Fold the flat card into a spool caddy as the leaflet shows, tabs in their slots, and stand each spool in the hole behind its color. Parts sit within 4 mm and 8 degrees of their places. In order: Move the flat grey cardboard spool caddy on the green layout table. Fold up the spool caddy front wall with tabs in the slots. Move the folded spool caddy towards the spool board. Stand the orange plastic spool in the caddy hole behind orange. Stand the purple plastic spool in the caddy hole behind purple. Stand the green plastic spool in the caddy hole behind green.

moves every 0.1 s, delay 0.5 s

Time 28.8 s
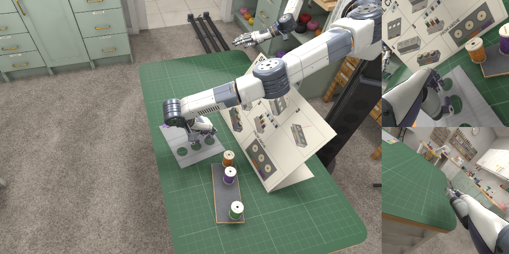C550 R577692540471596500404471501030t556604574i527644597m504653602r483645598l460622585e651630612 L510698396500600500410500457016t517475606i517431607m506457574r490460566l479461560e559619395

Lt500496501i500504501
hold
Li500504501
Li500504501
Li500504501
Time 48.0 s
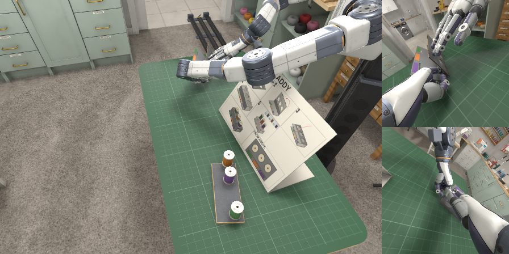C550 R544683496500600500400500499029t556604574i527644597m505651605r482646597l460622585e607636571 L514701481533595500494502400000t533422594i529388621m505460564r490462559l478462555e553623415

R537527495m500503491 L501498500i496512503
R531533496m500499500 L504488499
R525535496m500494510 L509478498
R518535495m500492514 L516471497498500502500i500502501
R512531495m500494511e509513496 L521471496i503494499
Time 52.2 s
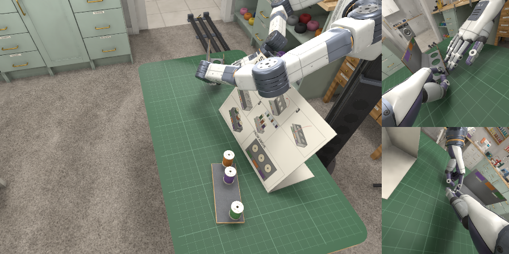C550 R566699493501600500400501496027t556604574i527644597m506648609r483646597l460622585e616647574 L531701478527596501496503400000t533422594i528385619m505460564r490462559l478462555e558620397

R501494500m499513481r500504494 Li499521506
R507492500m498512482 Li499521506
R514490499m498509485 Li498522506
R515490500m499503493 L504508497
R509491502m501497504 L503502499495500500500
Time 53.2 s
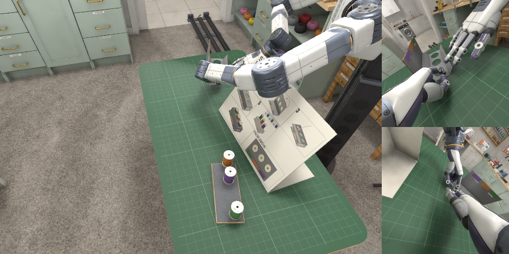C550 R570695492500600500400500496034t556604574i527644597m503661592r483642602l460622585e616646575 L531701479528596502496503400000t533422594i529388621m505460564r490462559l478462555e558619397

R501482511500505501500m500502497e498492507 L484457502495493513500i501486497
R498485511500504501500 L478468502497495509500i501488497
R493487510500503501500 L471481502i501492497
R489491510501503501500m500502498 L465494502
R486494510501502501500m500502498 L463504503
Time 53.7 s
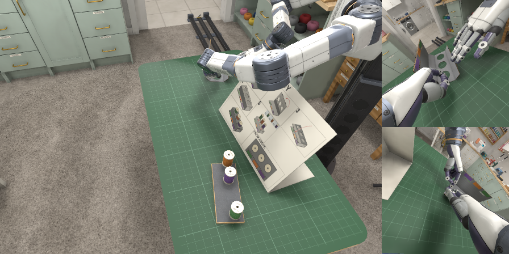C550 R571689496499600500400499501030t556604574i527644597m504654602r483642601l460622585e616645577 L529690480520598497504496400000t533422594i527409626m505460564r490462559l478462555e557609394

R483495510500502501500m500502497 L464512503i500499500
R482495510500502502500 L466518503
R482496510 L468522503
R482496510500502502500m500502498 L470525503500500501500
R482496510m500502498e498492504 L473526502
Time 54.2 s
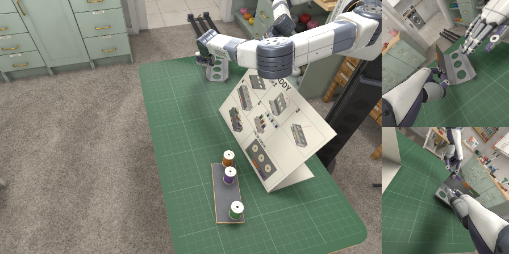C550 R569681501496600500400496507030t556604574i527644597m504653603r483642601l460622585e615641580 L517677480507600493513492401000t533422594i529391621m505460564r490462559l478462555e556601395

R483496510500502501500m500502497 L478526502
R483496509500502501500m500501498 L482525502
R483495509500502502500 L487524501
R484496508m500502498 L492520501
R488497507500501501500m500502498 L496515500
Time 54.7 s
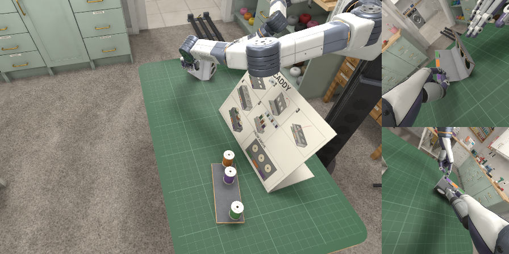C550 R561679506494600501401494510030t556604574i527644597m504653603r483642601l460622585e615639582 L501685482507600493512492401000t533422594i529390621m505460564r490462559l478462555e552608407

R486500505m500502497 L498509501
R477503504m500501498
R467506503e490495491
R463508503m500502498e489494489
R463509503m500502498 L499499498
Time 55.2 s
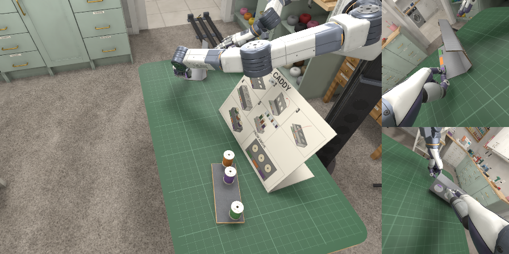C550 R552677510492600501401492513030t556604574i527644597m504653603r483642601l460622585e614636583 L493696482507600493512492401000t533422594i529390621m505460564r490462559l478462555e551617417

R466511502m500502497 L497493495
R469513502m500500499 L496484487
R472515502 L496477477
R474517502 L500472475
R476520502 L507466481
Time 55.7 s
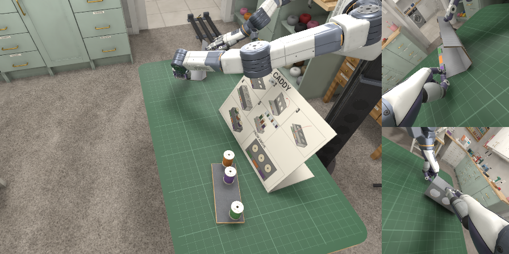C550 R541679512492600501401492514030t556604574i527644597m504653603r483642601l460622585e611634581 L493698483506600494512493401000t533422594i529390621m505460564r490462559l478462555e551619418

R478520502 L511468493
R481520502e494502487 L512477502
R484518502m500502496r499503496 L509491511
R486517502m500503494r499503496 L505502517
R490515501m500503496r499503495 L503509521
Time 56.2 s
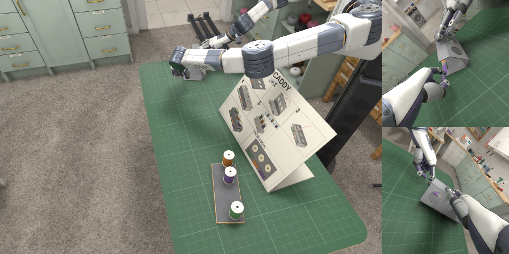C550 R526685513492600501401492514029t556604574i527644597m504652604r483642601l460622585e608635574 L491691476506600493512492401000t533422594i529390621m505460564r490462559l478462555e551614412

R493513501 L502513519
R497509500r500502495 L501512514
R499505500 L501510507
R498497501500500499500r500500498 L501507503
R496486503500498496500r500500501 L500505500
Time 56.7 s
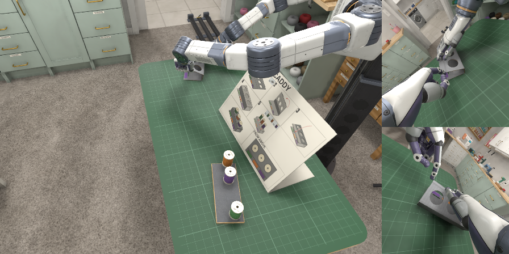C550 R517694514492600501401492514029t556604574i527644597m504652605r482643600l460622585e605636568 L496682477506600493512492401000t533422594i529390621m505460564r490462559l478462555e552608406

R490477507499497492500r500498504
R481471510499496488500r500499502
R473470512498496487500
R470474510499496487500r500501499e477465473
R477482508499498491500e481469477
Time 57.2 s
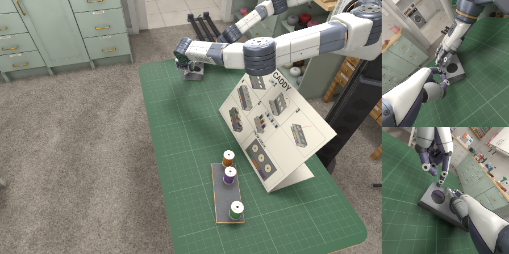C550 R515697514492600501401492514029t556604574i527644597m504651605r482645595l460622585e605638566 L496686483506600493512493401000t533422594i528390621m505460564r490462559l478462555e551611411

R486490505
R496497502500500499500
hold
hold
Rm500502498 Li501501500
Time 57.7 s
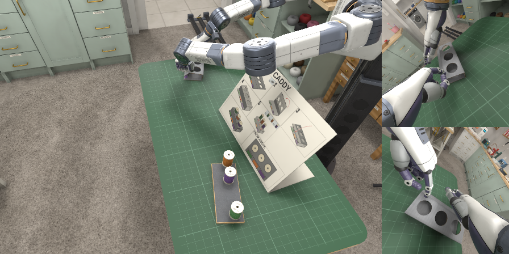C550 R507685518510599499401510508029t556604574i527644597m504651605r482644598l460622585e597626560 L496687483506600494512493401000t533422594i528390621m505460564r490462559l478462555e551611411

Rt510493504i499495506m500498502
Rt523468520i498487513m500491508r501494506l501499502
Rt514438538i496473522m500475517r503485513l504494507
Rt479416545i496473519m500463517r504476518l508487513
Rt441416529i497482511m500467511r504475515l509486513 Li500501501
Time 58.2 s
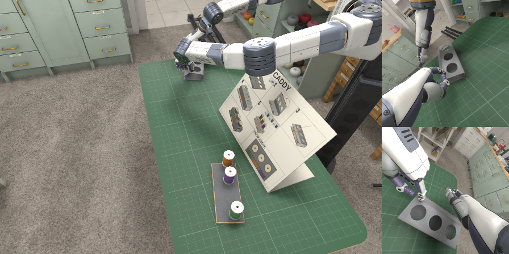C550 R504683519514599499401514507029t556604574i527644597m504651605r482645597l460622585e595621556 L496687483506600493512493401000t533422594i529390621m505460564r490462559l478462555e551611411

Rt450450512i498487506r502482509l507491508
Rt468473498r501487505l503497503
Rt488489497l502496503 Li500502501
R499501500t494498499i500495502m500495500r500492502l501495503
R498508500500499500500t498507502i500497501m500498500
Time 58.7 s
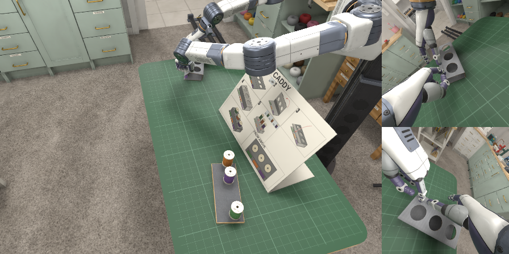C550 R504683519514599499401514507064t571544613i523619618m504625622r485629611l465616593e595621556 L496687483506600494513493401000t533422594i529390621m505460564r490462559l478462555e551611411

R498515499500498500500t499502501i500497501m500497500 Li501501500
R498521500l501499501 L500502500i501500500
R498521500l501499501 L500503500
R497518500l500499500 L500504500i500501500
R497515500 L499503500i500501500
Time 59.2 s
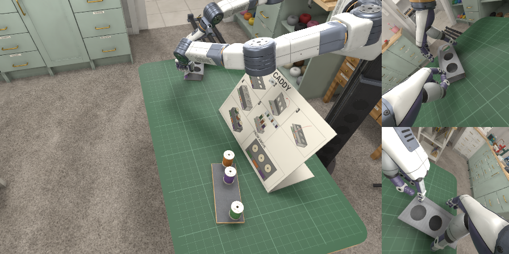C550 R504683519514599499401514507096t516489623i521605624m504605626r487606621l471604602e595621556 L496687483506600494512493401000t533422594i529390622m505460564r490462559l478462555e551611411

R498511501500500501500 L498504500
R499508500500500502500 L497504501i500502500
R499505500 L497504501
R498504500t500502501 L497503501
Li500503501
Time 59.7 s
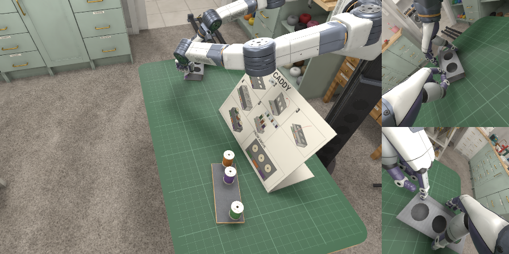C550 R503691519514599500401514505096t515491624i521602625m504603626r487603622l472601604e595625552 L496687482506600494513493401000t533422594i529390621m505460564r490462559l478462555e551611411

hold
Rt501503501
Rt501503501
Rt501503501 L500501499i499502501
R500501500500499500500t501501500i500489500m500489500r500489500l500489504 L499502499
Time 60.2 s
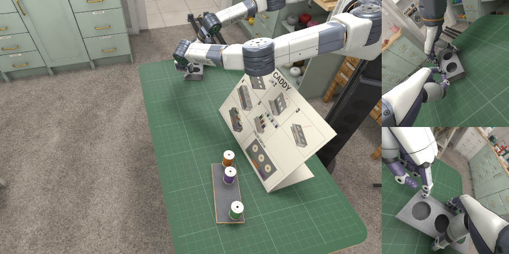C550 R502694519513599500401513506096t515490624i521602625m504603626r487603622l473598606e595627550 L495689483506600493512493401000t533422594i529391621m505460564r490462559l478462555e551612413

R500501500500498500500l500488504 L497503499
R501501500500498500500t500502501i501500500m500502500r500497500l500498501 L496503500i500501501
R502501500t499510503i500505501m500506500l499511496
R503501500t499509502i500502501m500504500 Li500499500
R503500500t500509502i500496501m500498500r500499499l499505498 Li500499500
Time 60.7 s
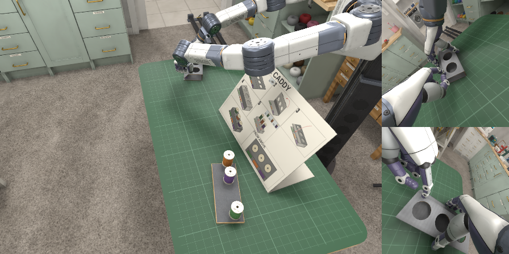C550 R502695519513599500401513505096t515492624i521601626m504602626r487603622l473597606e595627550 L495689483506600494512493401000t533422594i528391621m505460564r490462559l478462555e551612413

Rt500507501i500494501
R501501500 Li500499500
Li500499499
Rm500498500 Li500498499
Rl500502499 L500500500
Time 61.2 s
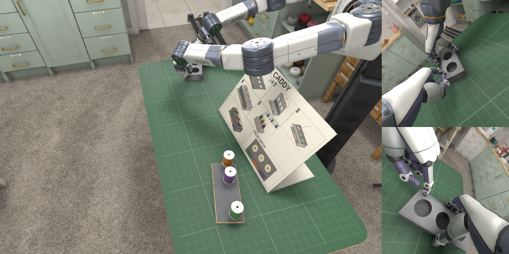C550 R503695519512599500401512503088t515497626i521600626m504600626r487597622l472595607e595627551 L494690483506600493512493401000t533422594i529392622m505460564r490462559l478462555e551613414

hold
hold
hold
L499499500
hold
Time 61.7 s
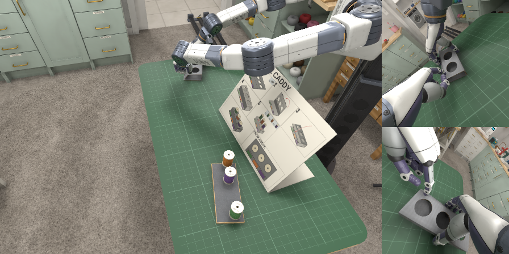C550 R503695519512599500401512503085t515499626i521598626m504599626r487595621l472594607e596627552 L494689483506600493512493401000t533422594i529390621m505460564r490462559l478462555e551613414

R501501500
Rm500498500 L500500501
Rt500506501i500494501 Li500501500
L500502500
Rm500498500l500502499 L500503500
Rt500507501i500494501 L500504500
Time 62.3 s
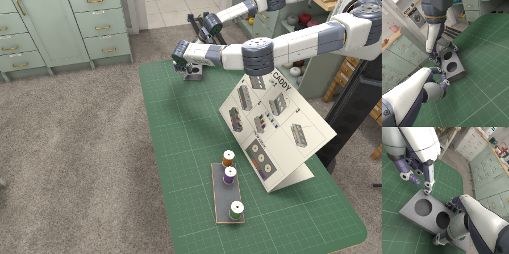C550 R503695519512599500401512503084t515499626i521598626m504599626r487595621l473594607e596627552 L494689482506600493512492401000t533422594i529389621m505460564r490462559l478462555e551613414

Rt500508500i500493501m500497500
Rt500509500i500492501
R500501500t500510500i500491501m500496500r500499501l499502499
Rt500512500i500489501m500494500r500497501l499501500
Rt500513500i500488501m500493500
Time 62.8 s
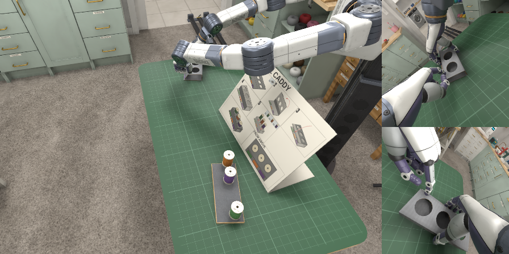C550 R503695519512599500401512503083t515500626i521597626m504598625r487595621l473594607e596627552 L494689483506600493512493401000t533422594i529390621m505460564r490462559l478462555e551613414

Rt500515500i500487501l500501500
Rt500517500i500486501m500493500r500497500l500499500
R499500500t500518500i500485501m500492500 L500502500
Rt500520499m500492500r500497500 L500501500i500500501
Rt500521499i500484500m500492500r500496500l499502500
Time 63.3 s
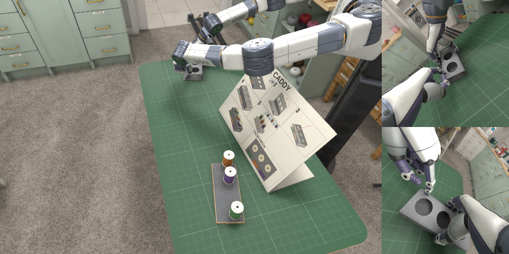C550 R503695519512599500401512503080t515503625i521597626m504597625r487595622l473593608e596627553 L494689483506600494512493401000t533422594i529390621m505460564r490462559l478462555e551613414

Rt501522499i500484500m500492500l499502500
Rt502522499m500492500r500496500l499500500 Li500499500
Rt502523498i499486500m500492500r500495500l500497501
Rt503523498i499486500r500495500l500497501 L501503500i500500499
Rm500493499r500495500l500499500 Li500501500
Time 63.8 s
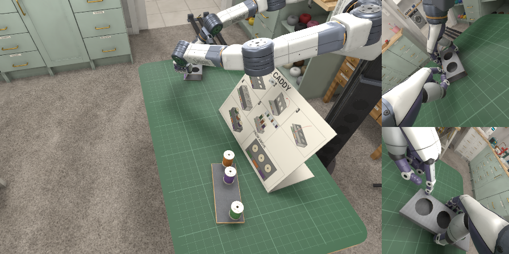C550 R503695519512599500401512503076t515504625i521594626m504594625r487593622l473589609e596627552 L494689483506600494513494401000t533422594i529390621m505460564r490462559l478462555e551613414

Li501500499
R500500500 Li501501500
Rt502524497m500495499l500502499 Li501502500
hold
L501504499
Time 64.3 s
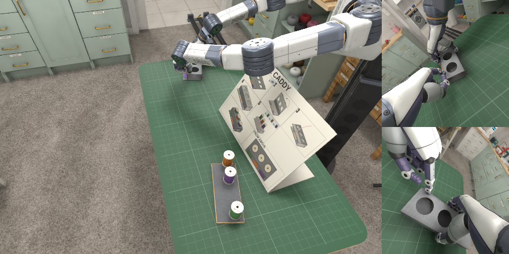C550 R503695519513599500401513503067t514507625i521589626m504590626r487589621l472589609e596627552 L494689483506600494513494401000t533422594i528389622m505460564r490462559l478462555e551613414

L501505499i501503501
hold
L501505499
Rt500524497m500495500r501496500l499502499 Li501504502
L501505499
hold
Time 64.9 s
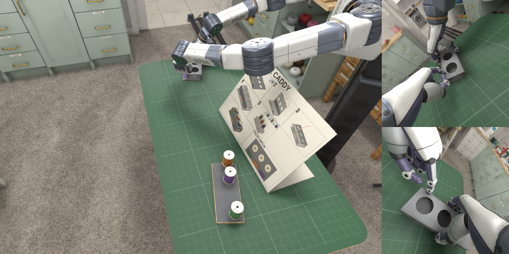C550 R504695519512599500401512503067t516507625i521588626m504589625r487588621l473588610e596627552 L494689483506600494513493401000t533422594i528389620m505460564r490462559l478462555e551613414

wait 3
R499499500
hold
hold
Rt500512500i500494500m500498500r500498500l499501500 Li501504502
Rt501500500i500500501m500499500r500499500l500500501
Rt500498500i500502500m500502500r500502500l500502499
Rt500497500i500504500m500504500r500504500l500504499 Li500503501
Rt500489500i500510500m500511500r500511500l500510496
Rt500486499i500511499m500510500r500510500l500510496
Rt500491499i500505499r500508500
